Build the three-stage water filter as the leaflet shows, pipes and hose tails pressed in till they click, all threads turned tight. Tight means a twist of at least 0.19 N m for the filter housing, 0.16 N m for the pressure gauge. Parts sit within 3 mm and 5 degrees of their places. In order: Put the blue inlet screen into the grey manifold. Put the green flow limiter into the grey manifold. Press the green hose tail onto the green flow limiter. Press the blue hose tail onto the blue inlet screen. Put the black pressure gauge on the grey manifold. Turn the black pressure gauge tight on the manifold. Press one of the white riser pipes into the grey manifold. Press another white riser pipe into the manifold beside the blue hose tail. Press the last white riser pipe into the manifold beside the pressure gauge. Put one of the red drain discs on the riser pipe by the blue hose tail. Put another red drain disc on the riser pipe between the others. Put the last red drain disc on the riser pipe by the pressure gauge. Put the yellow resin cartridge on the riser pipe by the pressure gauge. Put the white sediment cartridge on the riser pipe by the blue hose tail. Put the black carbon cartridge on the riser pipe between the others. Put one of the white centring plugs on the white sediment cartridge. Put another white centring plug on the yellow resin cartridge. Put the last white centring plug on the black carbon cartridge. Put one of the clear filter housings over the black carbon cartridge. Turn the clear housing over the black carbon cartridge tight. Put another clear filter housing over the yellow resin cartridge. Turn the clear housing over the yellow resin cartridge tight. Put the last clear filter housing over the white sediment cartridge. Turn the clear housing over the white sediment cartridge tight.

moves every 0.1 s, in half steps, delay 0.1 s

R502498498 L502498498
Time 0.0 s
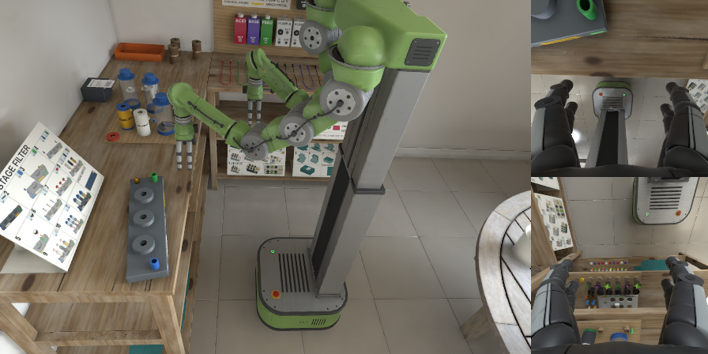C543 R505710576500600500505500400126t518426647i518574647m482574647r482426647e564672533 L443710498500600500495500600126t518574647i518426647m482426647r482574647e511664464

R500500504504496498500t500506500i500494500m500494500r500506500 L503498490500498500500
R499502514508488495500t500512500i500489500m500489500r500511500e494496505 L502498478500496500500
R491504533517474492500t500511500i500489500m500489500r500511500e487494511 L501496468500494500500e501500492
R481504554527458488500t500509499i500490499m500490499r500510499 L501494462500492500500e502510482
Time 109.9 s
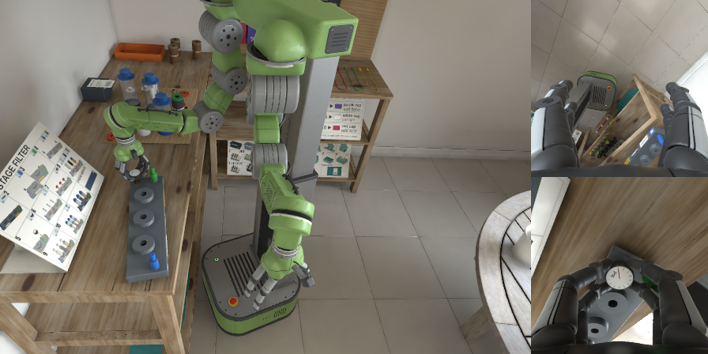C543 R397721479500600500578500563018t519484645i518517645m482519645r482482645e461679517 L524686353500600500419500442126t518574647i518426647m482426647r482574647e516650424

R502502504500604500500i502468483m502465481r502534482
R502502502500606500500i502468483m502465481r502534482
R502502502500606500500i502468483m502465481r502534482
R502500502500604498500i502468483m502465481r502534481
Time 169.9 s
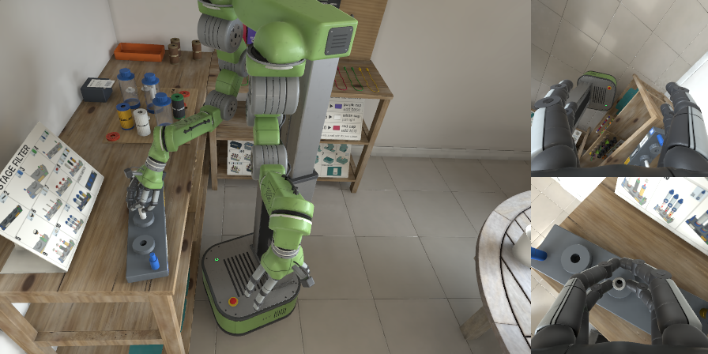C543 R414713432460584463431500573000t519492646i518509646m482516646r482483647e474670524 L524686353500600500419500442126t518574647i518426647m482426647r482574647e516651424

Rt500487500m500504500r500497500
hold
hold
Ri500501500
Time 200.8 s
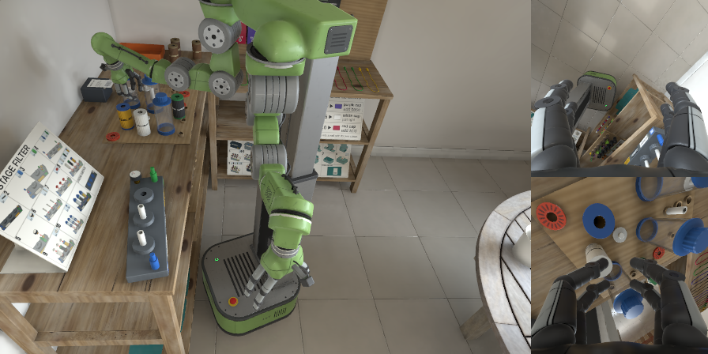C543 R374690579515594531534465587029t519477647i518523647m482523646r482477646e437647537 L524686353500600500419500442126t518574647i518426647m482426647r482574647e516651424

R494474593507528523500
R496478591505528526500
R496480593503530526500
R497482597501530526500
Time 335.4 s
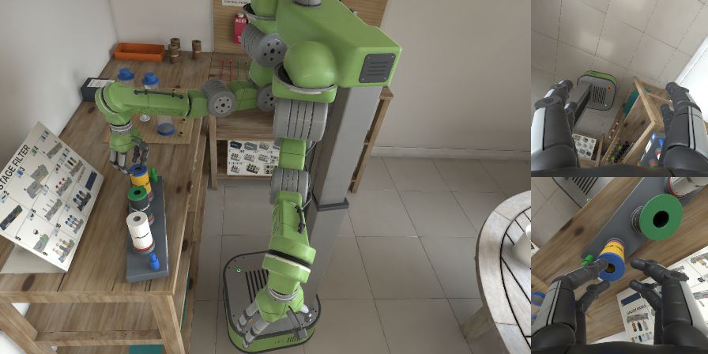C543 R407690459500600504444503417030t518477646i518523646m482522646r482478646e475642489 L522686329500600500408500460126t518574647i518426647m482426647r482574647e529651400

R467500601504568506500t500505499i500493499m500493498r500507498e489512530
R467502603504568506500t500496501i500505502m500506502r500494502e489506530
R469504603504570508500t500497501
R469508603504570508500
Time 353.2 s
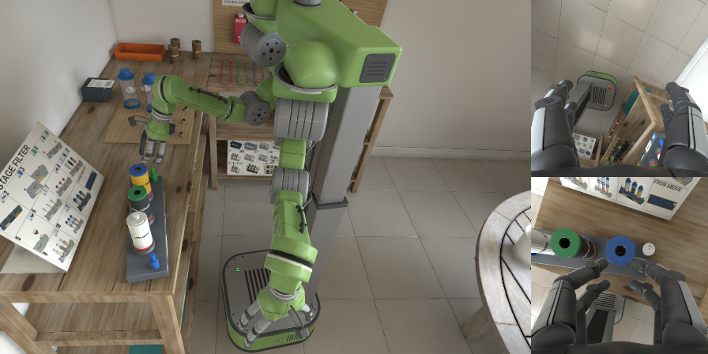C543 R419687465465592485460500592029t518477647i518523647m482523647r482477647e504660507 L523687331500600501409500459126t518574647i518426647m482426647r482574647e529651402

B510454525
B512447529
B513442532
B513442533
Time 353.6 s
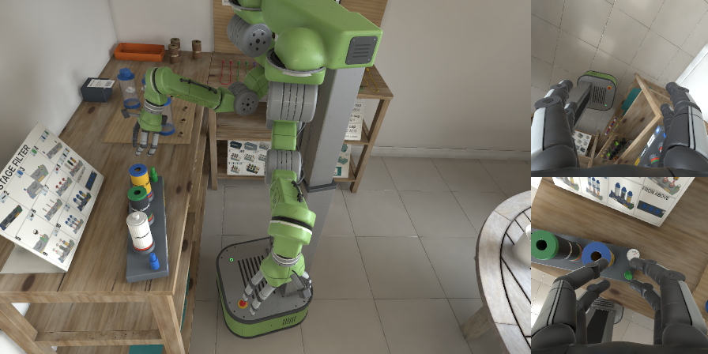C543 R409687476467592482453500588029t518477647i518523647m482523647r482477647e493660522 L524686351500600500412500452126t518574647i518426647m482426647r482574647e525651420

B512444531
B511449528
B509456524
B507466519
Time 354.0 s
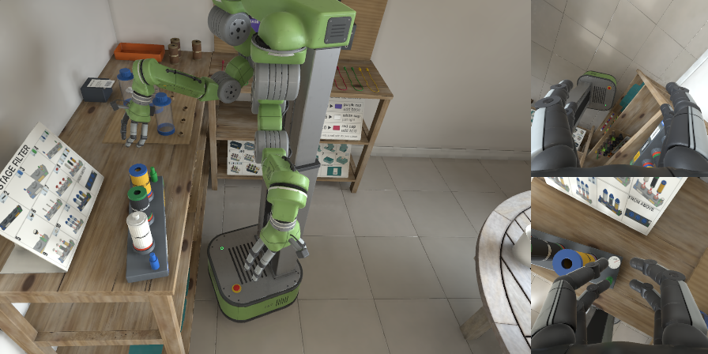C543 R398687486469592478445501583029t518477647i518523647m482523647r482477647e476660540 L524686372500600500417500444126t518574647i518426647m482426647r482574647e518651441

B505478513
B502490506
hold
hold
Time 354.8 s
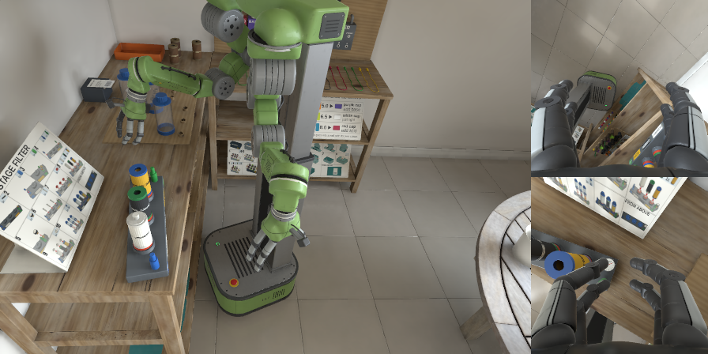C543 R394687488469592478442500582029t518477647i518523647m482523647r482477647e469660547 L524686378500600500419500441126t518574647i518426647m482426647r482574647e515651450

hold
hold
hold
E499500
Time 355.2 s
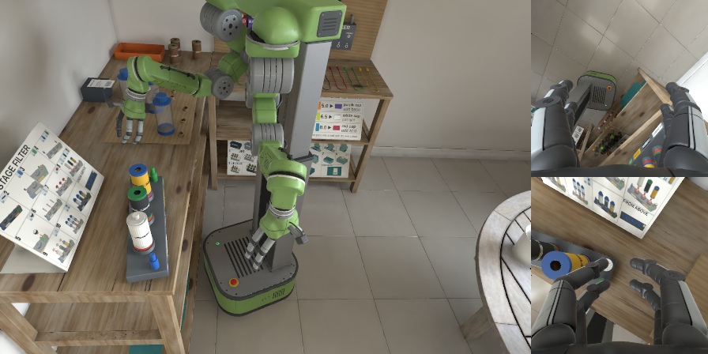C543 R394687489469592478442500582029t518477647i518523647m482523647r482477647e469660547 L524686379500600500419500441126t518574647i518426647m482426647r482574647e515651450

E485499
E461498
E439497
E435497
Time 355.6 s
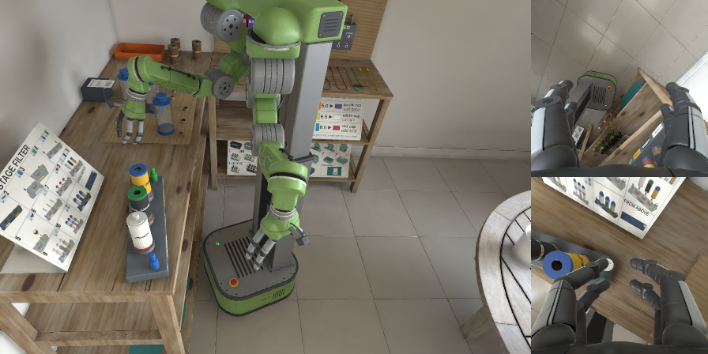C543 R394687489469592478442500582029t518477647i518523647m482523647r482477647e469660547 L524686378500600500419500441126t518574647i518426647m482426647r482574647e515651450

E453498
hold
hold
hold
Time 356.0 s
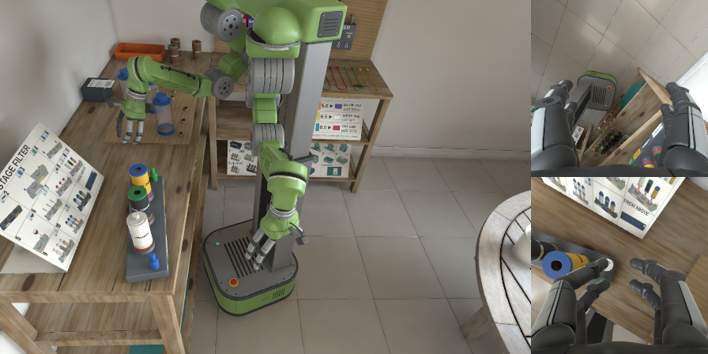C543 R394687489469592478442500582029t518477647i518523647m482523647r482477647e469660547 L524686378500600500419500441126t518574647i518426647m482426647r482574647e515651450

hold
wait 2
R489498509502500498500
R476498517504502498500
R455498529508504495500
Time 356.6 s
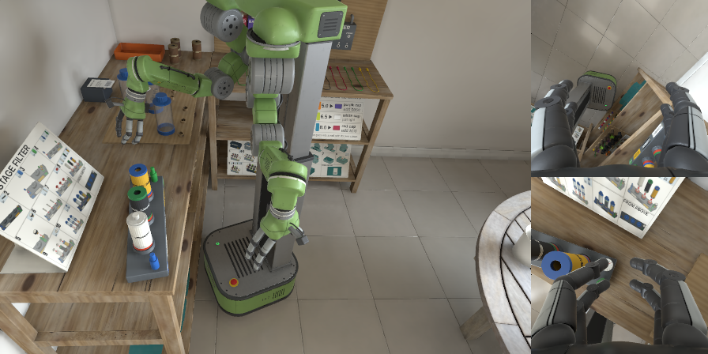C543 R393687489470593478442500582029t518477647i518523647m482523647r482477647e468659546 L524686378500600500419500441126t518574647i518426647m482426647r482574647e515651450

R434498541509504491500
R421496553511504489500
R416494561513504491500
R416494565515506490500
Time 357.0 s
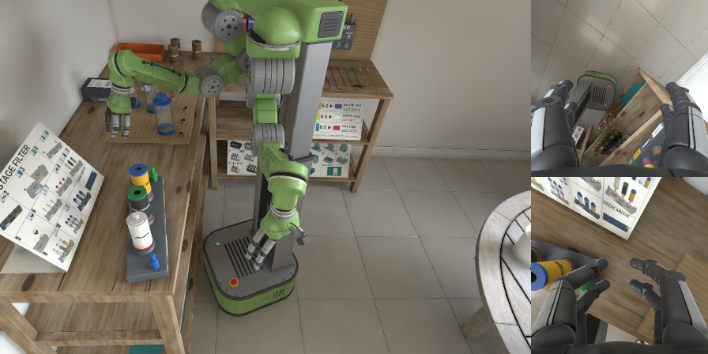C543 R380687497475596485444498583029t518477647i518523647m482523647r482477647e458656541 L524686378500600500419500441126t518574647i518426647m482426647r482574647e515651450

R421492571515506490500
R430490578513506493500e431480497
R438488583511504493500e438484505
R449488590511504493500
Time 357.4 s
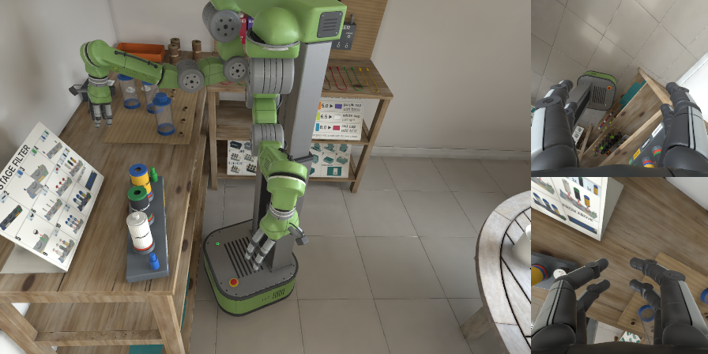C543 R361685515484599497448494585029t518477647i518523647m482523647r482477647e438649539 L523686378500600500419500441126t518574647i518426647m482426647r482574647e515651450

R460486597512504495500
R471486602510504495500
R481484603508504497500
R491484604506504497500
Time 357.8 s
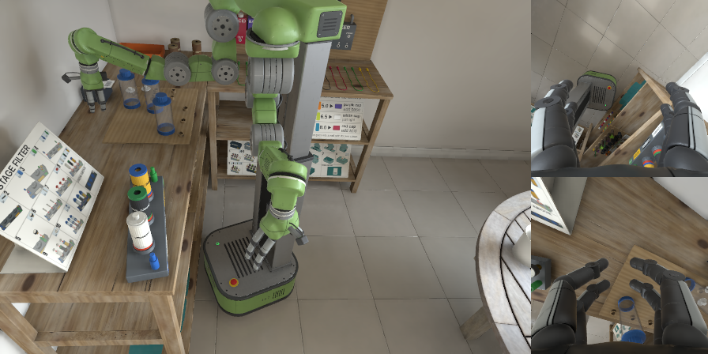C543 R352682536489599504450491586029t518477647i518523647m482523647r482477647e431644545 L524686378500600500419500441126t518574647i518426647m482426647r482574647e515651450

R497484605506506497500
R501484604504506500500e492502535
R505486604504506502500
R507486606502510504500
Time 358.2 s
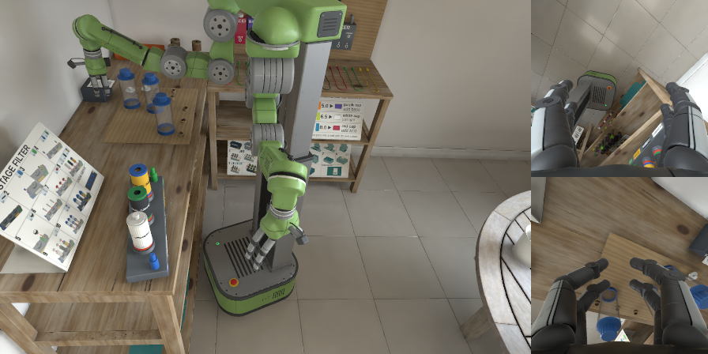C543 R351679559491599508453489587029t518477647i518523647m482523647r482477647e429644553 L524686379500600500419500441126t518574647i518426647m482426647r482574647e515651450

R509484606502512504500
R511486603501512506500
R511488603499514508500
R511492605499516510500
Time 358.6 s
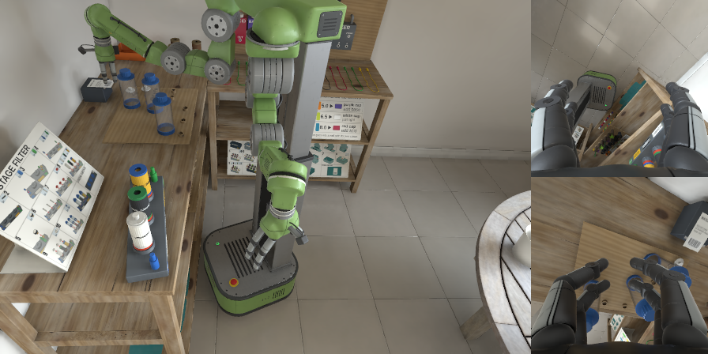C543 R352677582488599508461487591029t518477647i518523647m482523647r482477647e430643561 L524686379500600500419500441126t518574647i518426647m482426647r482574647e515651450

R511494605499518512500e502514542
R511498605497520514500e503516544
R511502603496520515500e505512546
R511510603496522515500
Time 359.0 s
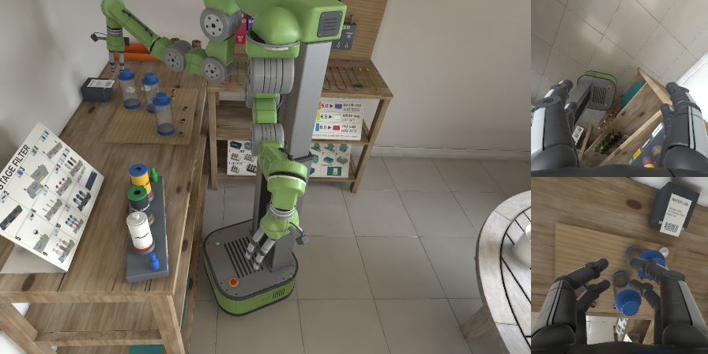C543 R354676606480598508475487596029t518477647i518523647m482523647r482477647e430645571 L523686379500600500419500441126t518574647i518426647m482426647r482574647e515651450

R511516603496524517500
R509526602494522517500
R508534598494522517500
R506544594496522515500
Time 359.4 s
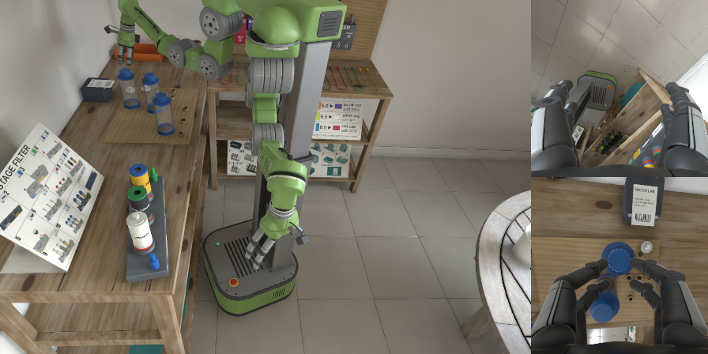C543 R355681628471595507493491599029t518477647i518523647m482523647r482477647e431647582 L523686379500600500419500441126t518574647i518426647m482426647r482574647e515651449

R505552590495520513500
R505560584495518513500
R504568576495518513500
R503576568497518510500
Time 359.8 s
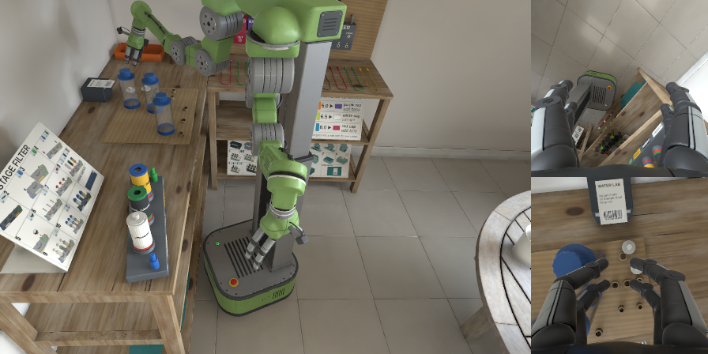C543 R355691646465593507507496600029t518477647i518523647m482523647r482477647e432648589 L523686379500600500419500441126t518574647i518426647m482426647r482574647e515651449

R502580560499514508500
R501582546499510508500
R499580532499508506500
R502570518500506504500
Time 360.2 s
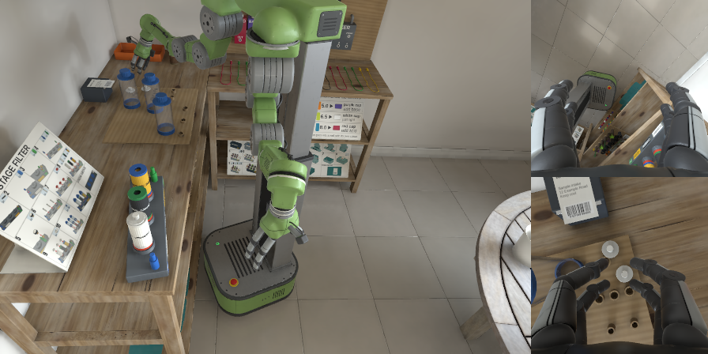C543 R355708660460591507517500599029t518477647i518523647m482523647r482477647e431650597 L523686379500600500419500441126t518574647i518426647m482426647r482574647e515651449

R501552508
R500536500502502502500
R500520498
R502510496
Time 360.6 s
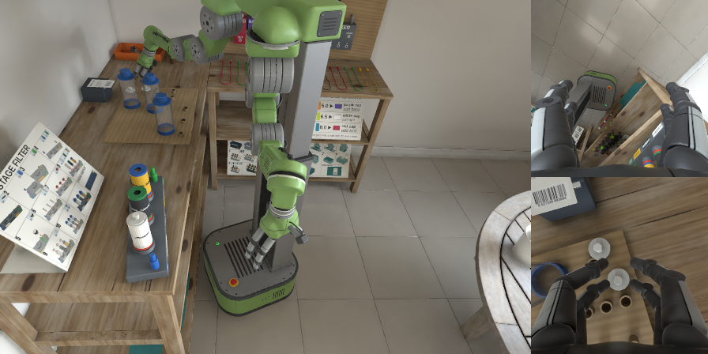C543 R355721663459591508520500598029t518477647i518523647m482523647r482477647e430650600 L523686379500600500419500441126t518574647i518426647m482426647r482574647e515651449

R502502498
R502502498
hold
hold
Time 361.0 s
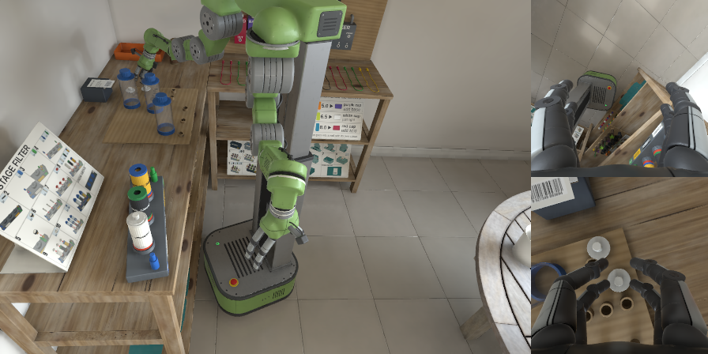C543 R355722663459591509520500598029t518477647i518523647m482523647r482477647e430651600 L523686379500600500419500441126t518574647i518426647m482426647r482574647e515651450

hold
hold
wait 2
R504498496
hold
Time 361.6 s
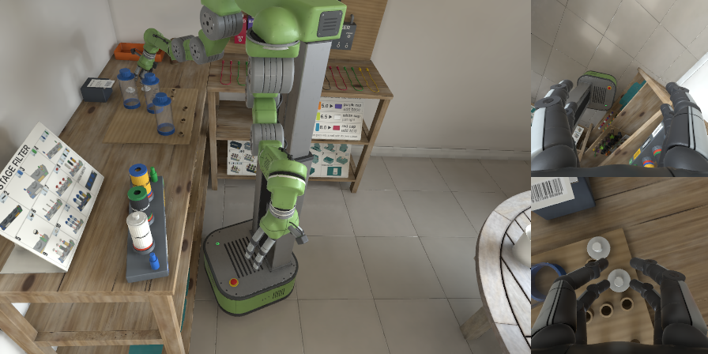C543 R355722663459591509520500598029t518477647i518523647m482523647r482477647e430651600 L523686379500600500419500441126t518574647i518426647m482426647r482574647e515651449

hold
R502496498
hold
R502500498
R502508498
R502518498
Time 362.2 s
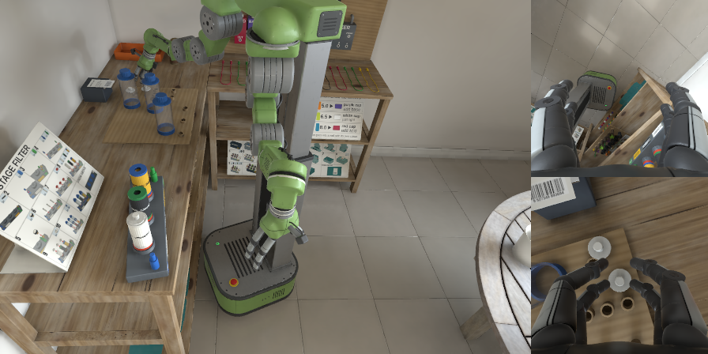C543 R355723662459591509520500598029t518477647i518523647m482523647r482477647e430651599 L523686379500600500419500441126t518574647i518426647m482426647r482574647e515651450

R502524500
R502524500t500502500i500498500m500498500r500502500
R504520498t500505498i500494498m500495498r500506498
R504514498t500501500i500499500m500498500r500502500
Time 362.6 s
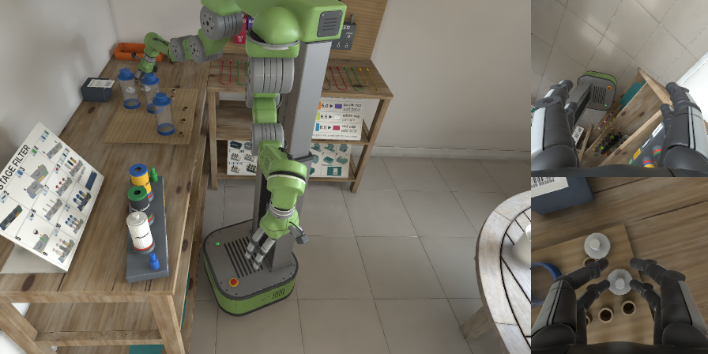C543 R355728662459591508520500598027t518478647i518522647m482522647r482478647e429651600 L523686379500600500419500441126t518574647i518426647m482426647r482574647e515651450

hold
R502500500i500502501
Rr500499500
Rt500503500i500497500m500498500r500503500
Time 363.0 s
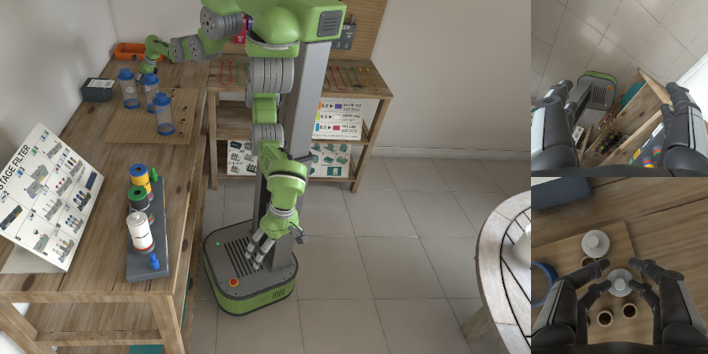C543 R355730662459591509520500598026t518479647i518521647m482521647r482479647e429651601 L523686379500600500419500441126t518574647i518426647m482426647r482574647e515651449

Rt500505500i500495500m500495500r500506500
Rt500506500i500495500
Rt500505500i500495500m500495500r500506500
Rt500505500i500495500m500495500r500506500
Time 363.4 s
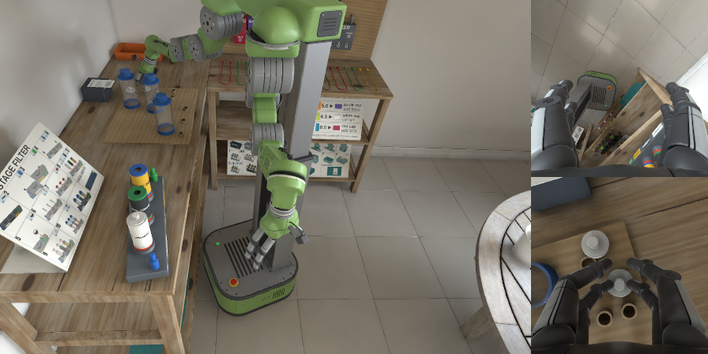C543 R355730662459591509520500598018t518484647i518517647m482517647r482484647e429651601 L523686379500600500419500441126t518574647i518426647m482426647r482574647e515651450

Rt500505500i500495500m500499500r500501500
Rt500505500i500495500
Rt500505500i500495500m500500499r500500499
Rt500505500i500495500
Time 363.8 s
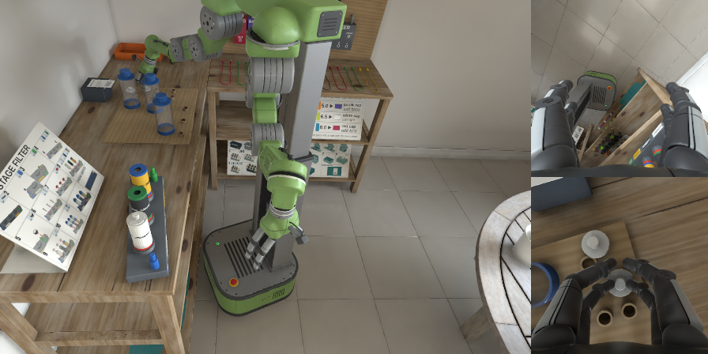C543 R355730662459591509520500598006t518490647i518512647m482517647r482485647e429651601 L524686379500600500419500441126t518574647i518426647m482426647r482574647e515651450

Rt500505500i500495500
Rt500501499i500498499m500497499r500503499
Rt500505497i500492496m500491497r500510497
hold
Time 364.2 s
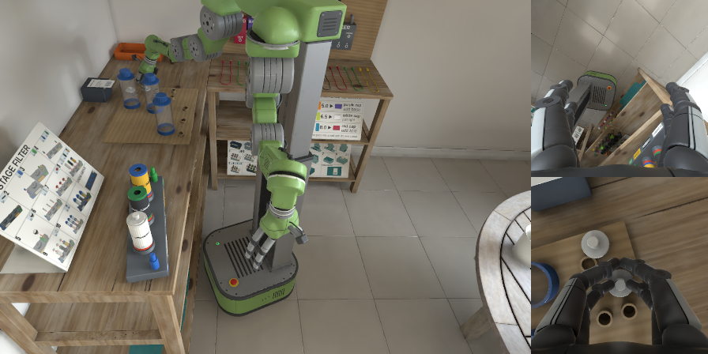C543 R355730662459591509520500598000t518494647i518508647m482517646r482485647e429651601 L523686379500600500419500441126t518574647i518426647m482426647r482574647e515651449

Rt500503498i500495497m500493498r500507497
Rt500502499i500497498m500495498r500505498
hold
Ri500497499
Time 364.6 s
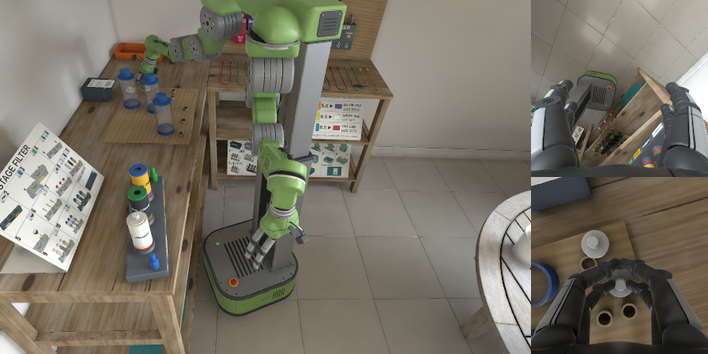C543 R355730662459591509520500598000t518494646i518507646m482516646r482486646e429651601 L523686379500600500419500441126t518574647i518426647m482426647r482574647e515651450

R502494498
R502482498
R502466498
R499440494500498500500e505504489
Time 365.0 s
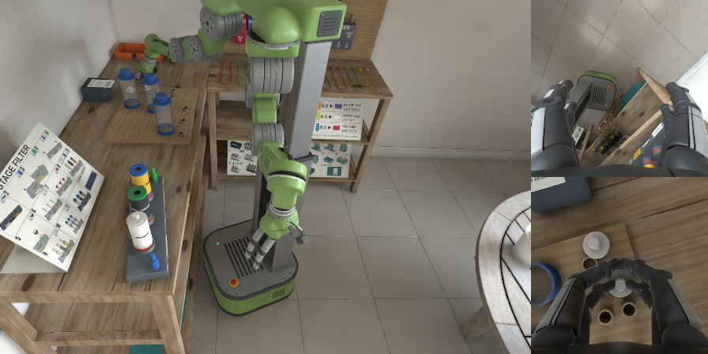C543 R355728662459591509520500598000t518494646i518507646m482516646r482486646e429651600 L523686379500600500419500441126t518574647i518426647m482426647r482574647e515651449

R495418488500498498500e503500488
R488404477500496496500
R483400468500494496500
R477402458499492494500
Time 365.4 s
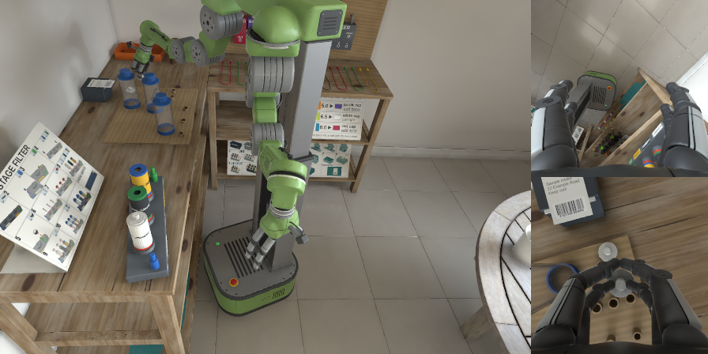C543 R352707658460591508518499598000t518494646i518507646m482516646r482486646e430650596 L524686379500600500419500441126t518574647i518426647m482426647r482574647e515651449

R472406447497490492500
R469414439497488492500
R469420431497488492500
R468426423497488492500
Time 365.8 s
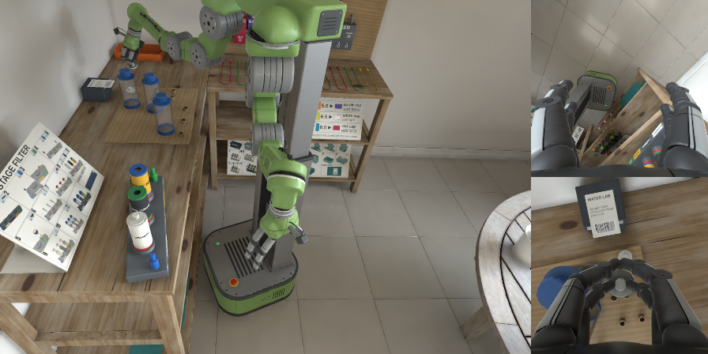C543 R346691647464593505511499599000t518494646i518507646m482516646r482486646e426645593 L523686379500600500419500441126t518574647i518426647m482426647r482574647e515651450

R467432417497486492500
R468440411497484494500
R472448404497484494500
R475458400497486494500
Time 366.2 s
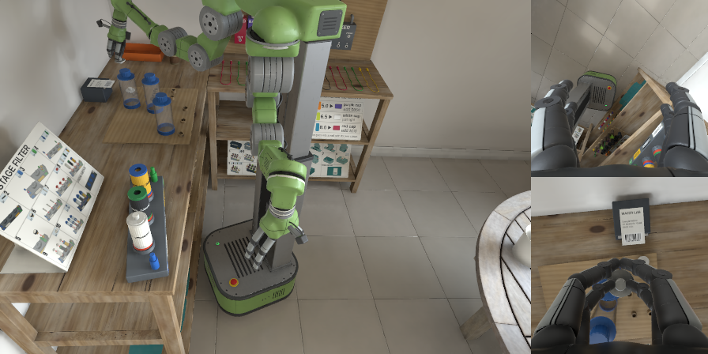C543 R339676626468595500499499600000t518494646i518507646m482516646r482486646e420638584 L523686379500600500419500441126t518574647i518426647m482426647r482574647e515651450

R479466398499486494500
R483474395500484496500
R486480391498484496500
R490486388498486498500
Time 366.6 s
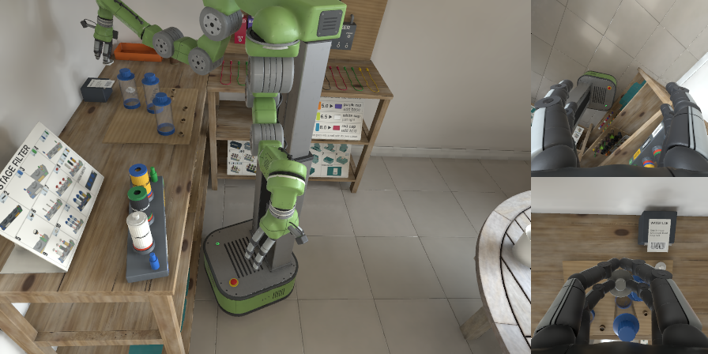C543 R335670603471596497488499599000t518494646i518507646m482516646r482486646e419636574 L523686379500600500419500441126t518574647i518426647m482426647r482574647e515651450

R492492390498486498500
R496498390498486498500e501510456
R498502390498488498500e503514455
R503504391498488500500
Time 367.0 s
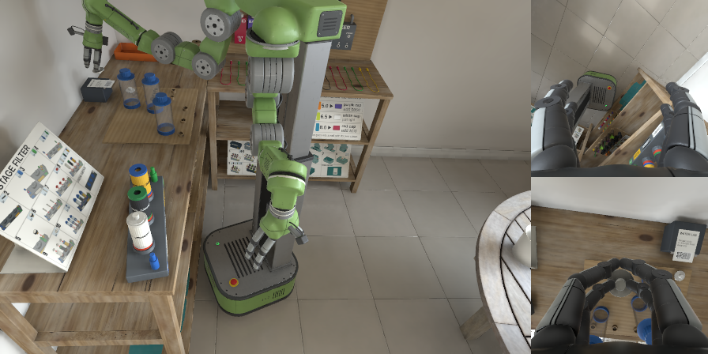C543 R333670582472596495480500598000t518494646i518507646m482516646r482486646e420637567 L524686379500600500419500441126t518574647i518426647m482426647r482574647e515651450

R507504393496488500500
R511508392496488500500
R513510392496488498500
R515510394496488498500
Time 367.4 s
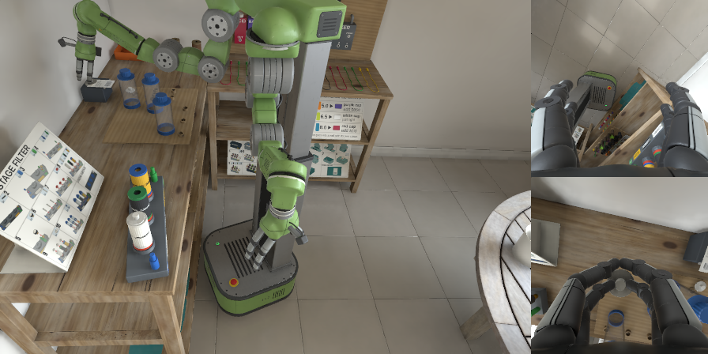C543 R335672558473596491471501596000t518494646i518507646m482516646r482486646e423640557 L524686379500600500419500441126t518574647i518426647m482426647r482574647e515651450

R517510396496490500500e512516463
R521510395494490501500
R525510397494490499500
R529510398494490499500
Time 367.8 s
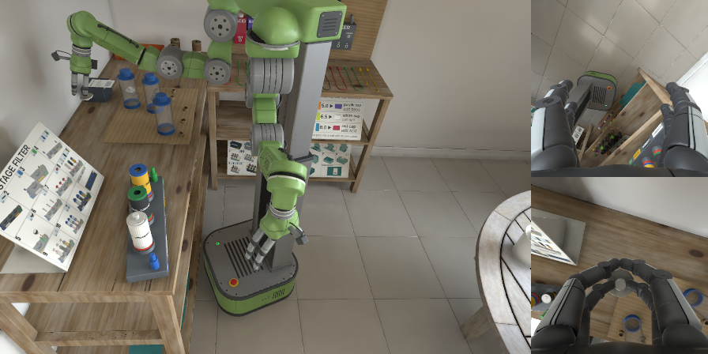C543 R340674531474595485463504593000t518494646i518507646m482516646r482486646e427643546 L523686379500600500419500441126t518574647i518426647m482426647r482574647e515651450

R536510400494490501500
R542508401494490501500
R546506403492490501500e525516473
R553508408492488501500e528520477
